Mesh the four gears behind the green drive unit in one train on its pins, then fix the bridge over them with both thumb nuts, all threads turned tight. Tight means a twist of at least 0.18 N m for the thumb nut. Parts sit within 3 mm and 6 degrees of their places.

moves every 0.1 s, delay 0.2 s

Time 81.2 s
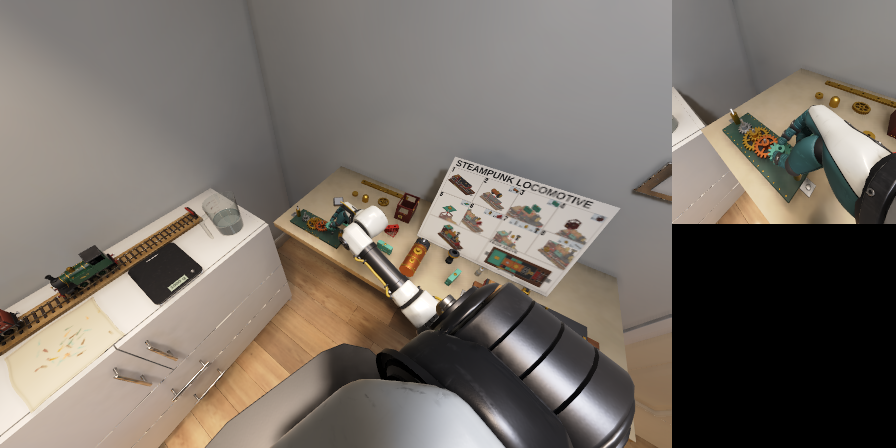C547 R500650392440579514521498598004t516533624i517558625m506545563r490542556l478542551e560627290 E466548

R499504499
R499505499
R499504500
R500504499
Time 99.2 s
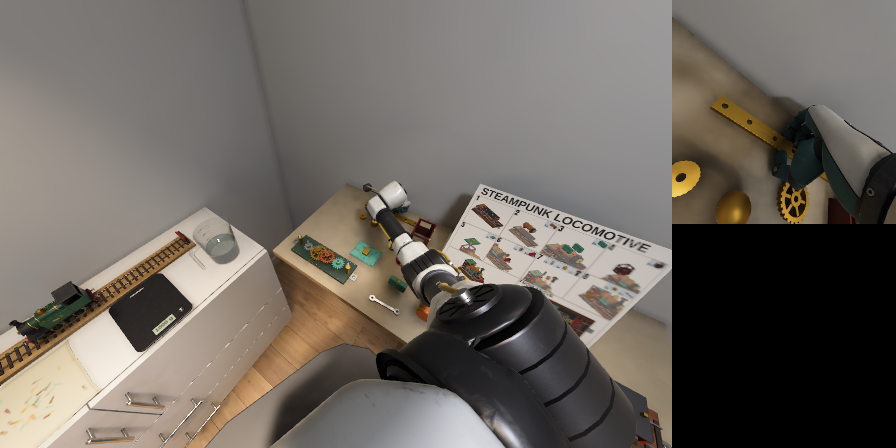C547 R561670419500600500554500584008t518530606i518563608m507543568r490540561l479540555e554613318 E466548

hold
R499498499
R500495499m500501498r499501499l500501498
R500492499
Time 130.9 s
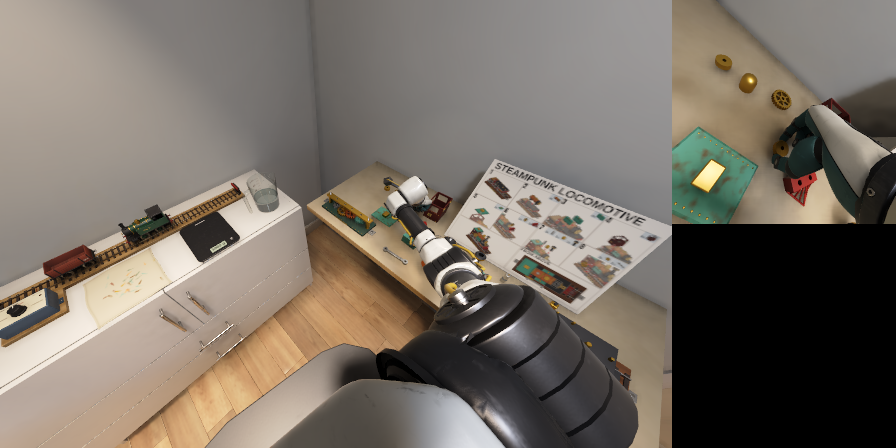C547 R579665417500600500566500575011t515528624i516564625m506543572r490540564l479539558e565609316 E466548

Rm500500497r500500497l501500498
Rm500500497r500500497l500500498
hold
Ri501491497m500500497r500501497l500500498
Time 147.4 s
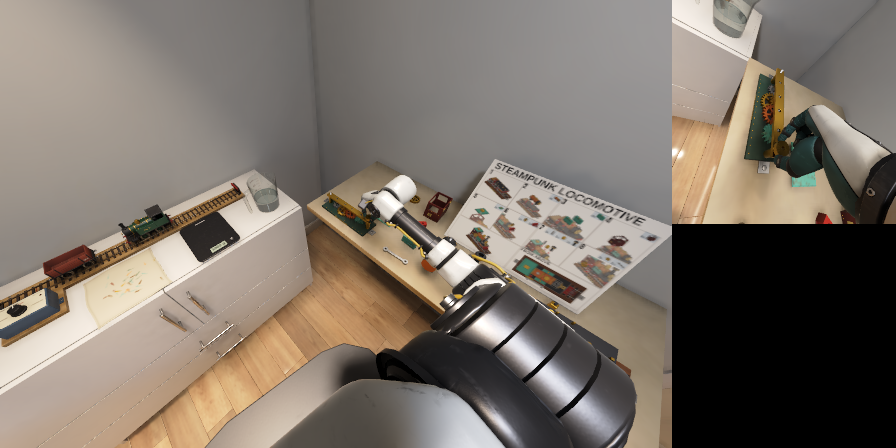C547 R533651399500600500460500592010t514529625i517563625m507545569r490542562l478541556e579610305 E466548

Rt501496499i499505500
Rt498497500i501504500
Rt492498500i507501500
Rt485503500i512497500
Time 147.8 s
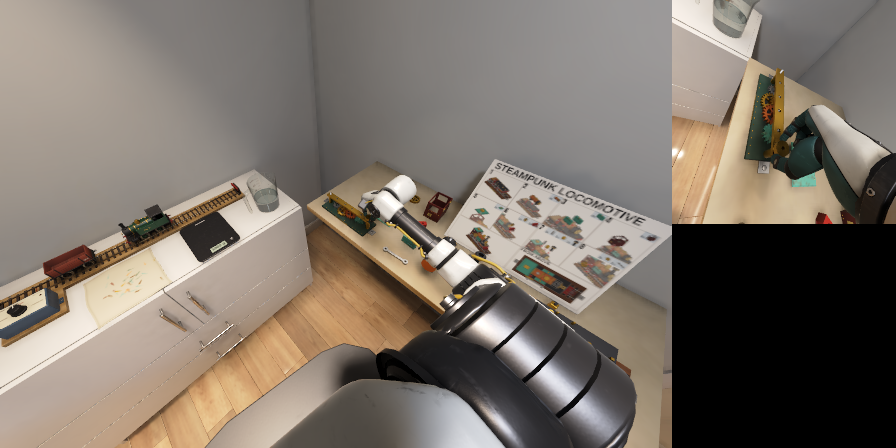C547 R533651399500600500460500592015t517526624i515567625m507545569r490542562l478541556e579610305 E466548

Rt484507500i514493500
Rt489509500i509492500
R499499499t499510500i502491499
Rt507512499i495488497
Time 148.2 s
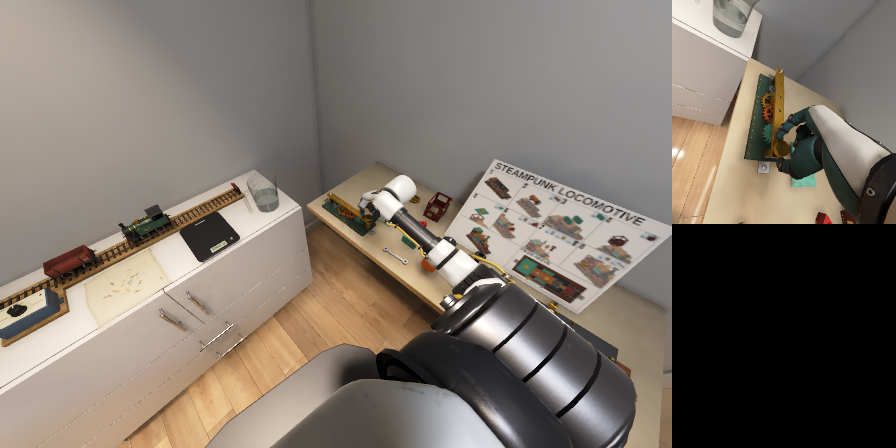C547 R533651399500600500460500592011t501529624i529564625m507545569r490542562l478541556e579610305 E466548

Rt511512498i493488496
Rt512508500i495492498
Rt512507499
Rt512508499i495493497
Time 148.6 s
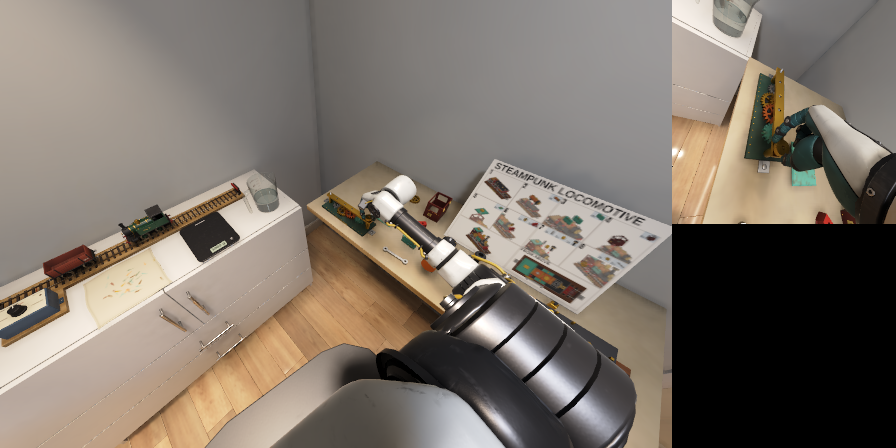C547 R533651399500600500460500592001t501535624i528557625m507545569r490542562l478541556e578610305 E466548

Rt512509497i494493496
Rt512510497i493493496
Rt513511496i494492496
Rt512512496i494491496
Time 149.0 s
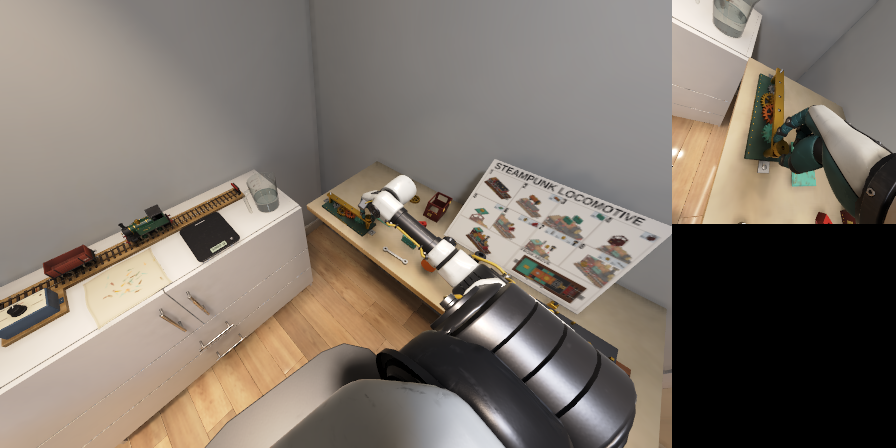C547 R533651399500600500460500592006t505531625i525560625m507545569r490542562l478541556e578610305 E466548

Rt511513496
hold
Rt503499499i498502500
Rt501496499i498505500
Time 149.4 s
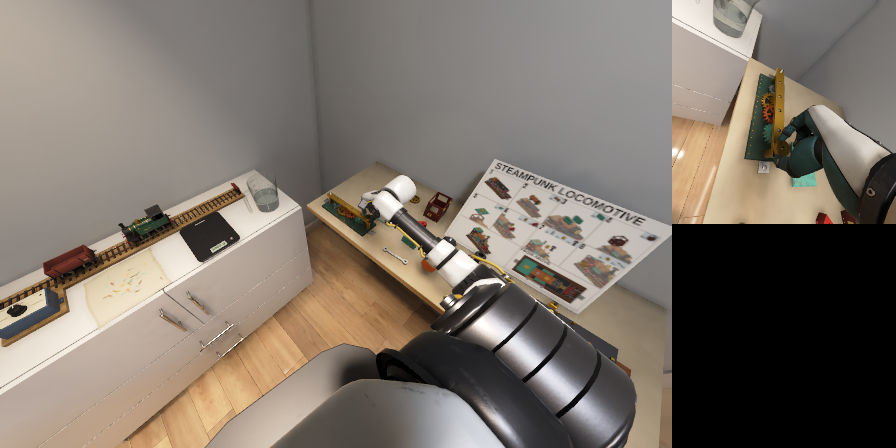C547 R533651399500600500460500592010t515529624i517563625m507545569r490542562l478541556e578610305 E466548

Rt500495500
Rt495497500i504503500
Rt488501500i511499500
Rt484506500i515494500
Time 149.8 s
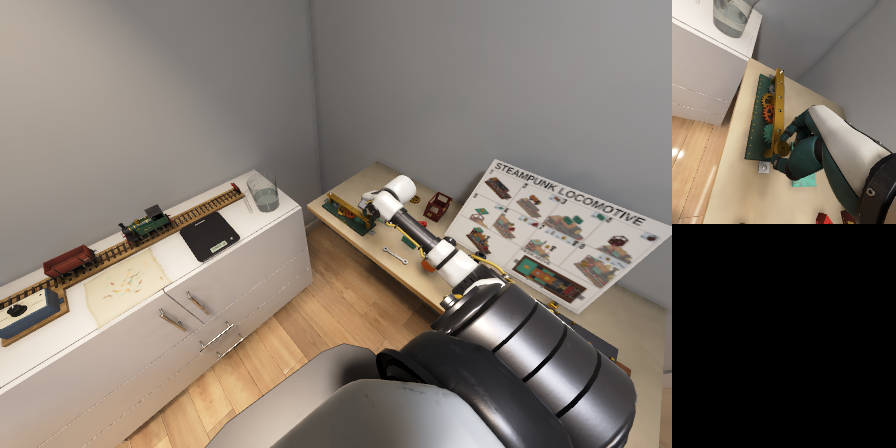C547 R533651399500600500460500592016t516525624i515568625m507545569r490542562l478541556e578610305 E466548

Rt486508500i512493500
Rt495509500i504491499
Rt505511499i497489498
Rt510513499i493487497
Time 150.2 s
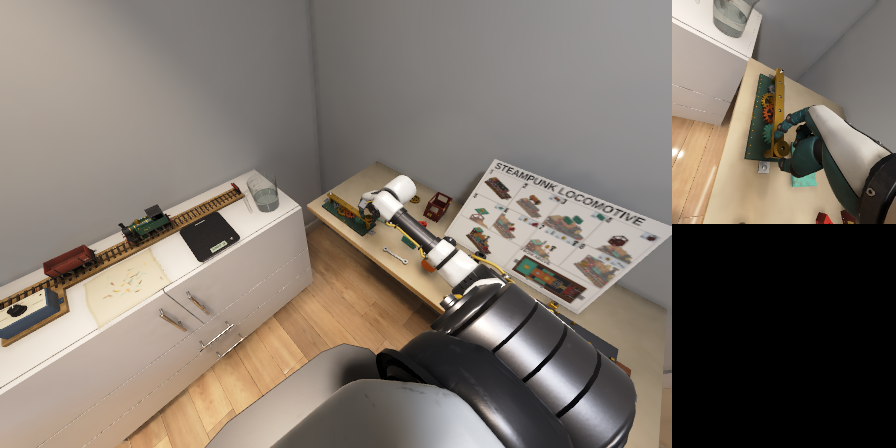C547 R533651399500600500460500592008t499531624i531562625m507545569r490542562l478541556e578610305 E466548

Rt512509500i495492498
Ri495493498
Rt512508499i495493497
R499499500t511509498i494493497
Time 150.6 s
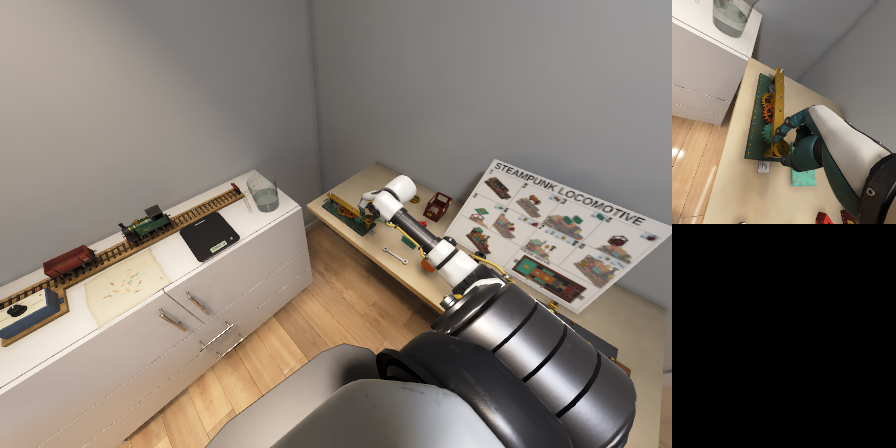C547 R533651399500600500460500592002t502534625i528557625m507545569r490542562l478541556e578610305 E466548

Rt512510497i494493496
Rt512511496i494492496
Rt512512496i495491496
Ri495490496
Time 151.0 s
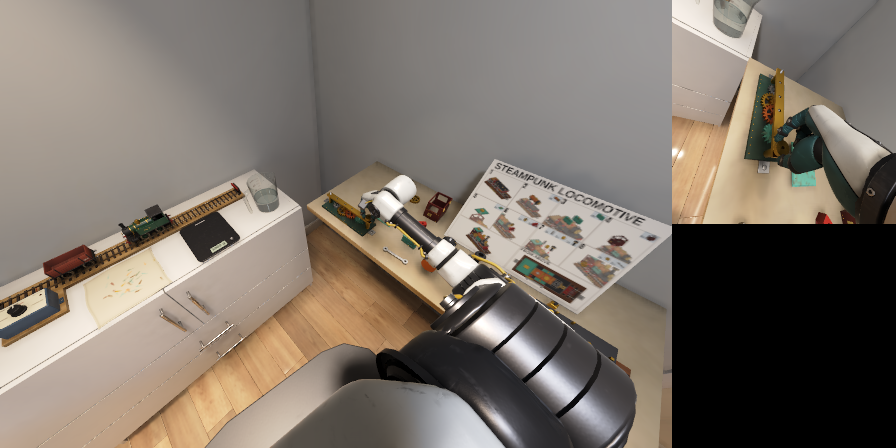C547 R533651399500600500460500592008t507530625i523561625m507545569r490542562l478541556e579610305 E466548

Rt509514496
Rt503500499i497501500
Rt501497499i499504500
Rt500496499i499505500
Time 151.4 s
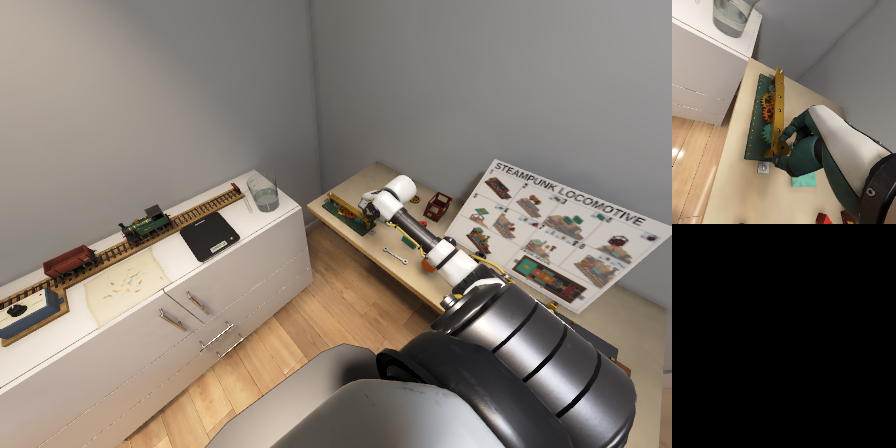C547 R533651400500600500460500592010t516529625i516564625m507545569r490542562l478541556e578610305 E466548

Rt497497500i502504500
Rt491500500i508501500
Rt485504500i514496500
Rt485508500i514492500
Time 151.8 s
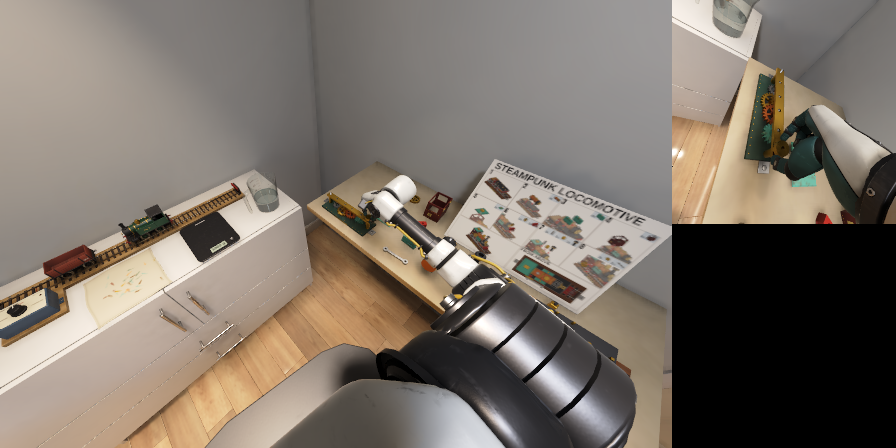C547 R533651400500600500460500592017t515525624i516569625m507545569r490542562l478541556e578610305 E466548

Rt491508500i508492500
Rt501510500i500490499
Rt508512499i494488497
Rt511513498i493488496
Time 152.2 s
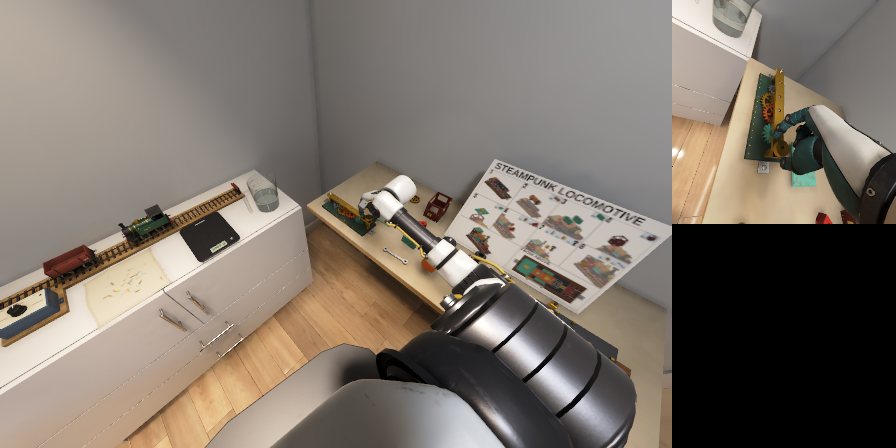C547 R533651399500600500460500592006t499532624i531561625m507545569r490542562l478541556e578610305 E466548

Rt511508499i495493497
Rt511508499i495493497
Rt512508499i494493497
Rt512509498i494493497
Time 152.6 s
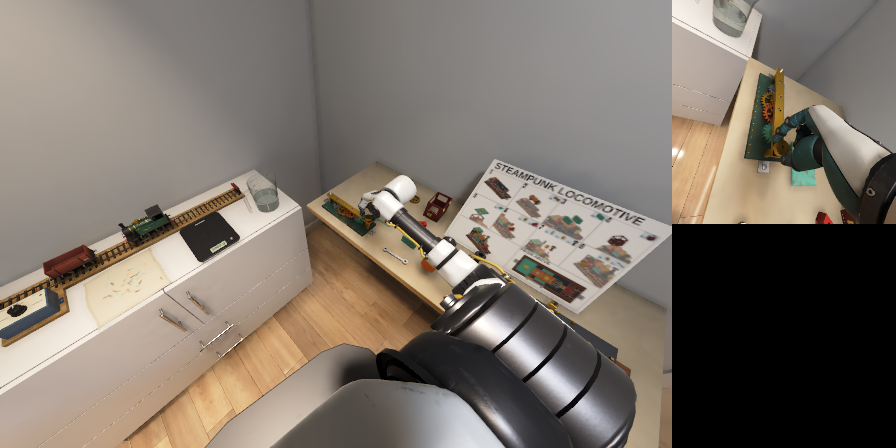C547 R533651399500600500460500592003t502534624i528557625m507545569r490542562l478541556e578610305 E466548

Rt513510496i494492496
Rt512512496i494491496
Rt511513496i494490496
Rt510514496
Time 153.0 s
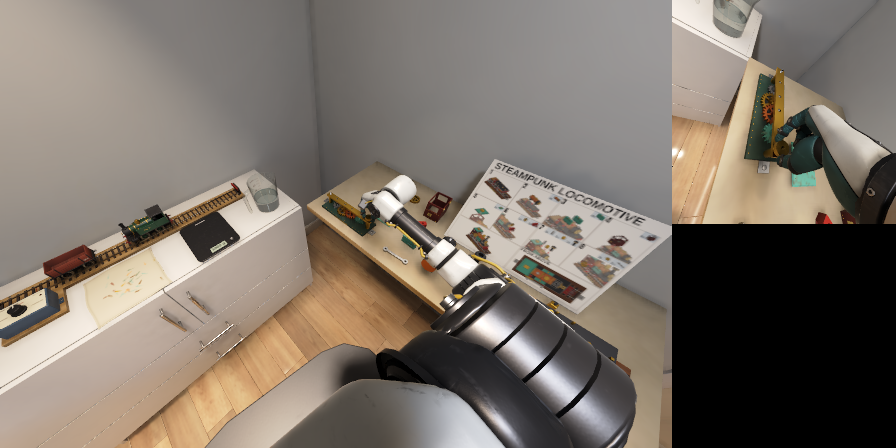C547 R533651399500600500460500592009t508530625i522561625m507545569r490542562l478541556e578610305 E466548

hold
Rt502499499i499503500
Rt500496499i499505500
Rt498496499i500505500
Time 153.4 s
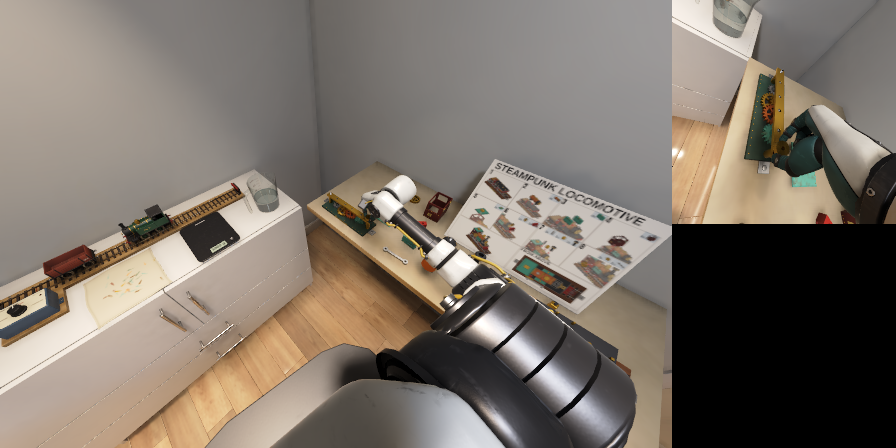C547 R533651399500600500460500592010t517529625i515563625m507545569r490542562l478541556e578610305 E466548

Rt493498500i505502500
Rt487502500i512498500
Rt484506500i515494500
Rt488508500i511492500
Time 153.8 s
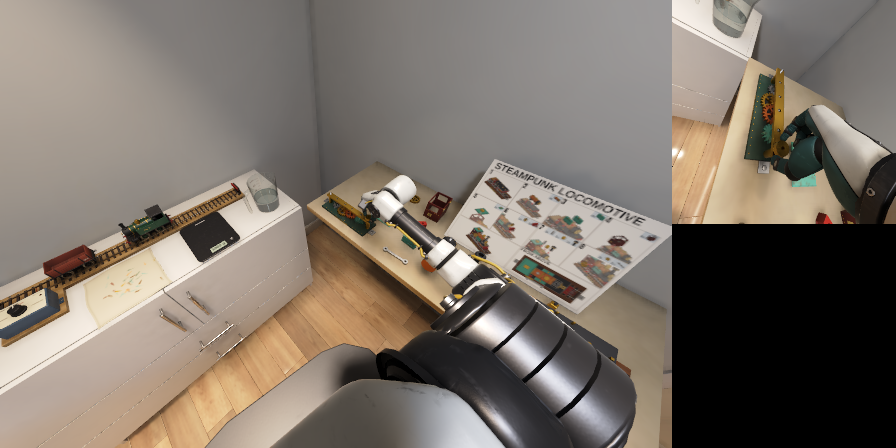C547 R533651400500600500460500592017t512525624i518568625m507545569r490542562l478541556e578610305 E466548

Rt497509500i503491499
Rt506512500i496489498
Rt511513498i493488496
Rt512509499i495492497
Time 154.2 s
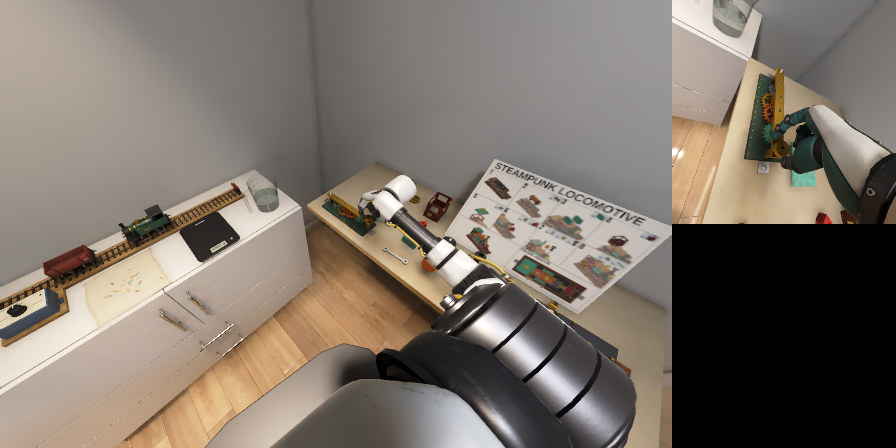C547 R533651399500600500460500592004t499533624i530559625m507545569r490542562l478541556e578610305 E466548

Rt511508499i495493497
Rt511508499i494493497
Rt512509498i494493497
Rt512510497i494492497
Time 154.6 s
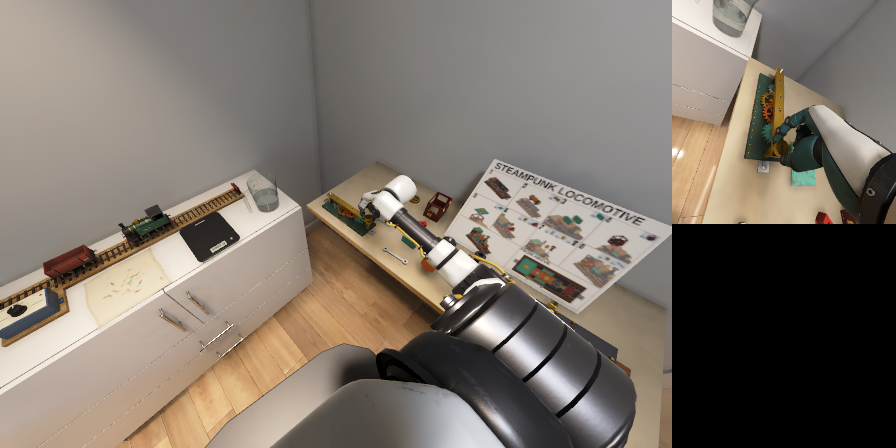C547 R533651399500600500460500592004t503533625i527558625m507545569r490542562l478541556e578610305 E466548

Rt512511496i494492496
Rt512512496i494491496
Rt511513496
Ri498489497
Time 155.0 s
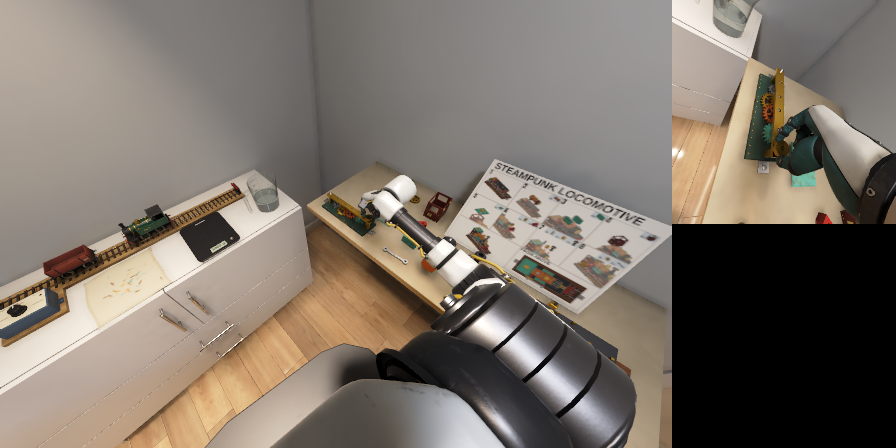C547 R533651399500600500460500592009t509529625i521562625m507545569r490542562l478541556e578610305 E466548

Rt503500499i498502500
Rt501497499i498504500
Rt500496500i498505500
Rt496497500i503503500
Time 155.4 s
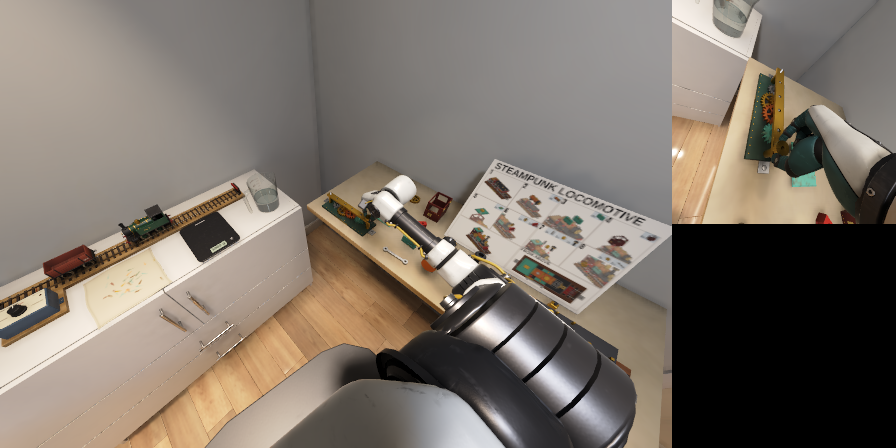C547 R533651399500600500460500592012t516528624i516565625m507545569r490542562l478541556e578610305 E466548

Rt489500500i509500500
Rt485505500i515495500
Rt486508500i514493500
Rt493509500i506492500
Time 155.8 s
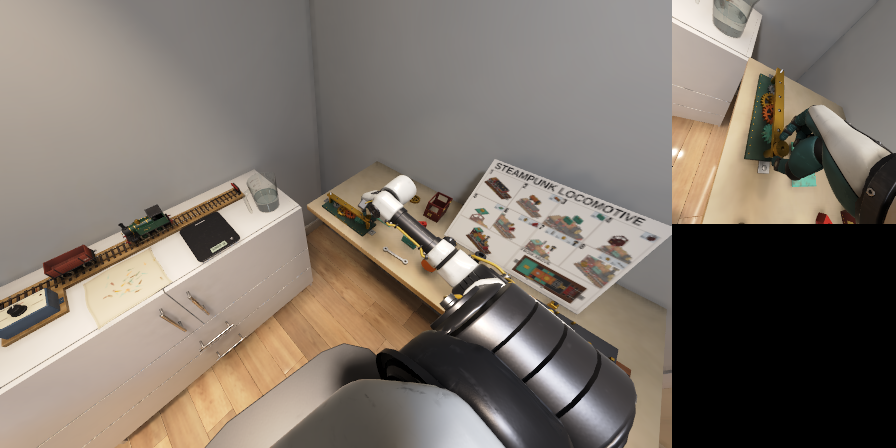C547 R533651399500600500460500592016t509525624i521568626m507545569r490542562l478541556e578610305 E466548

Rt503511499i498490498
Rt509512499i493487497
Rt512509499
Ri495492497
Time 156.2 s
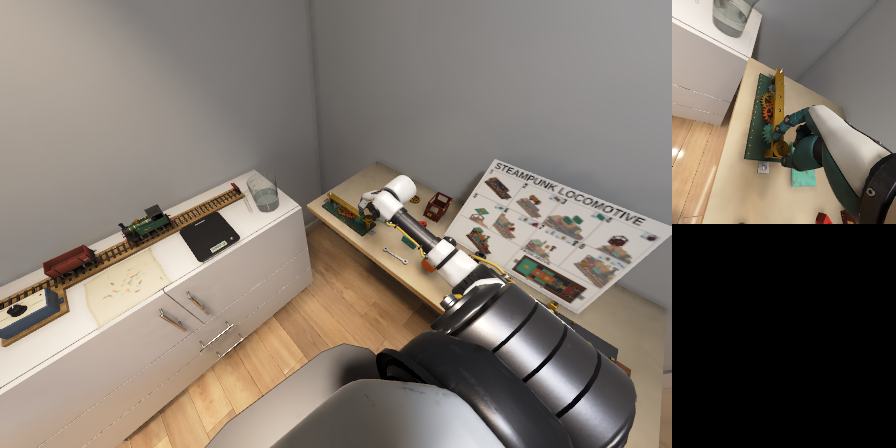C547 R533651399500600500460500592002t500534624i529557625m507545569r490542562l478541556e578610305 E466548

Rt512508499i495493497
Rt512508498i494493496
Rt512509497i493492496
Rt513510497i494492496
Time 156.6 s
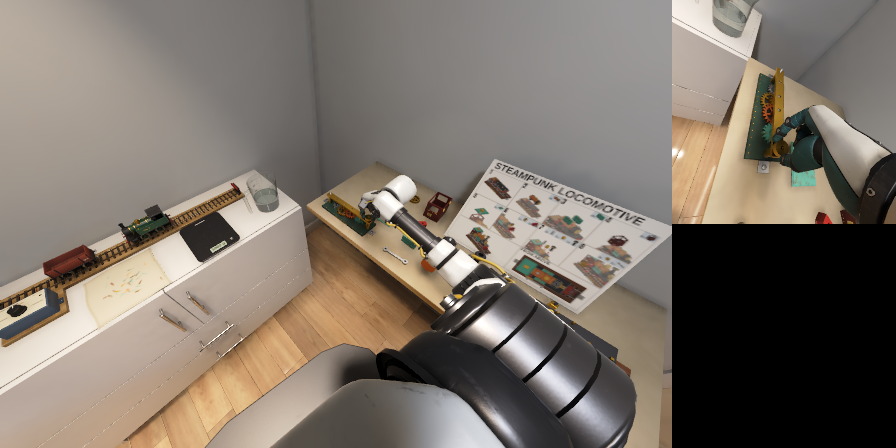C547 R533651399500600500460500592004t503533625i527558625m507545569r490542562l478541556e578610305 E466548

Rt513511496i494491496
Rt512513496i495490496
hold
Rt504501499i497501500
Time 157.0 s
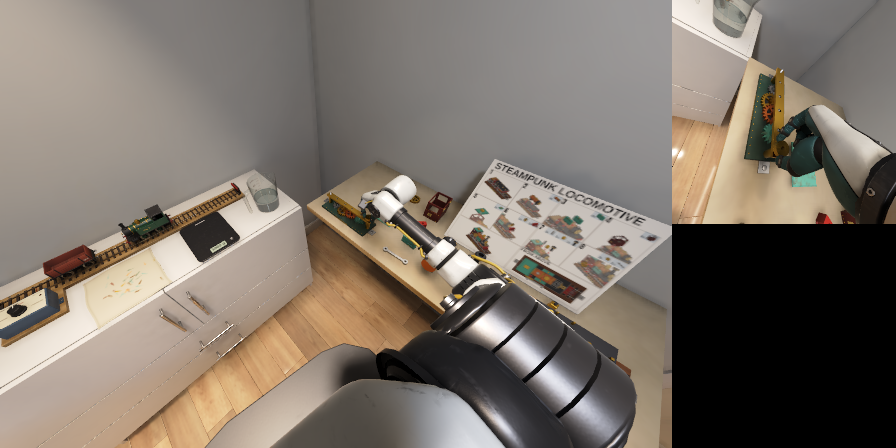C547 R533651399500600500460500592010t511529625i519563625m507545569r490542562l478541556e578610305 E466548

Rt502498499i499503500
Rt501496499i499505500
Rt498497500i501504500
Rt492499500i507501500
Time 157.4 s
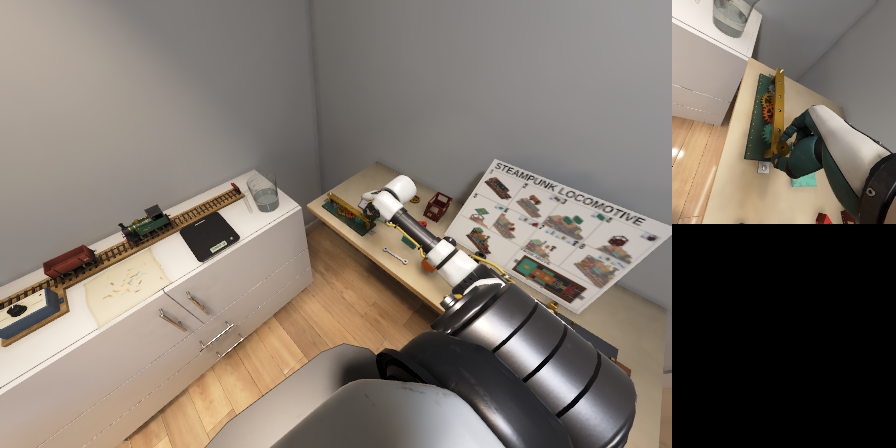C547 R533651399500600500460500592013t516527624i515566625m507545569r490542562l478541556e578610305 E466548

Rt486503500i513497500
Rt484507500i514493500
Rt490508500i510492500
Rt499510500i501491499
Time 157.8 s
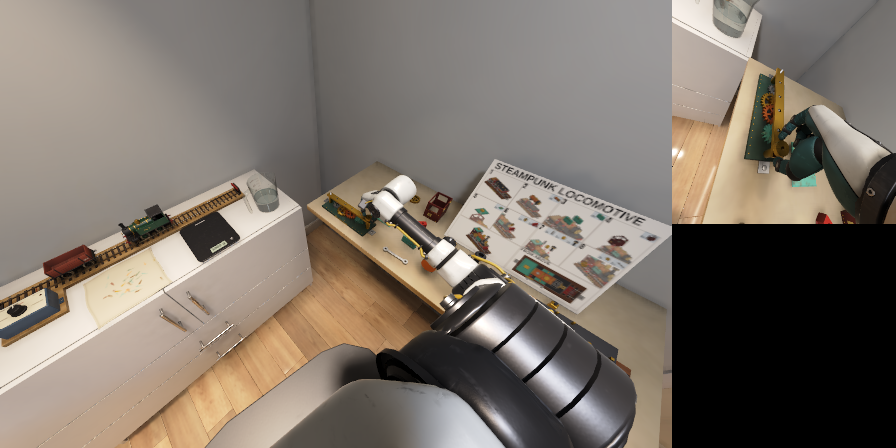C547 R533651399500600500460500592014t506527624i525567625m507545569r490542562l478541556e578610305 E466548

R499499499t507512499i495488497
Rt511513498i493487496
Rt511508500i495492498
Rt511508499
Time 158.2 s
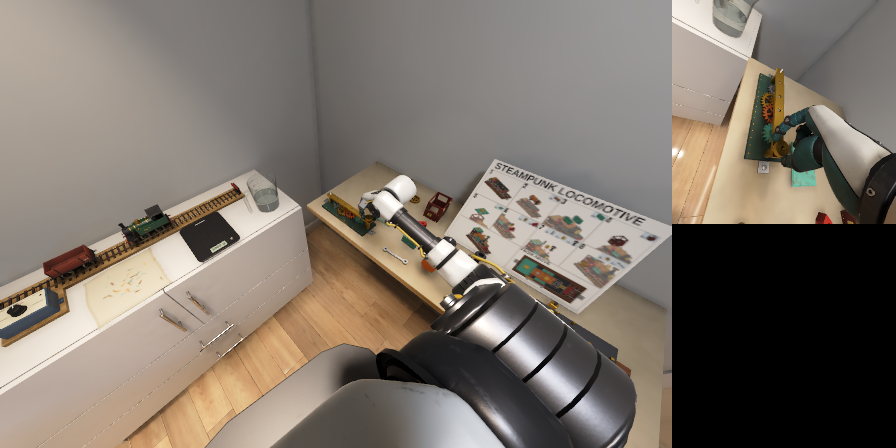C547 R533651399500600500460500592002t501534624i529557625m507545569r490542562l478541556e578610305 E466548

Rt512508499i495493497
Rt512509498i494493496
Rt513509497i493493496
Rt513510496i493492496
